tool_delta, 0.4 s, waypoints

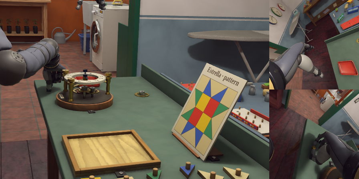R -301 428 1412, 1 100 9, -5 -9 99, 7, tips 18 31 106, 20 61 108, 6 45 63, -10 43 56, -22 41 51. L -175 121 1622, 0 100 0, -83 0 -56, 96, tips 15 12 123, 21 -106 124, 4 -106 125, -13 -107 122, -28 -104 102. Base. Camera 1230, 1 28 96, 100 -5 0

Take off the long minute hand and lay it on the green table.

R466479412500500505508t499494500i498508500m500498511r500498507l501498506 L500500500 B500500500
